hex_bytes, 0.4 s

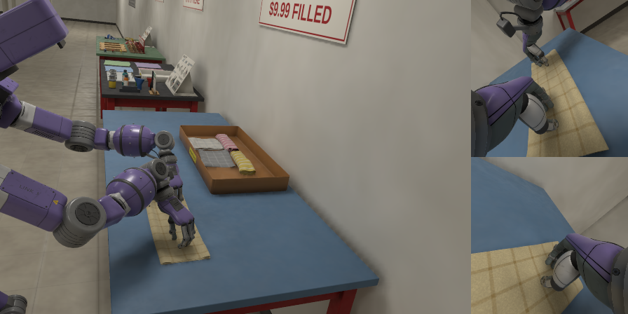R -88 676 964, 0 100 -1, 88 -1 -48, 25, tips 15 27 124, 21 67 125, 4 67 125, -13 67 122. L -160 675 1167, 0 100 0, -49 0 87, 26, tips 15 -26 124, 21 -67 125, 4 -67 126, -13 -68 122. Base. Camera 694, 5 37 93, 99 -12 0

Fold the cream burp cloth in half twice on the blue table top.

8027FC817800800800BC180080080080080080080080080080080080080D7FF813800800800BB0800800800800800800800800800800800800800800800
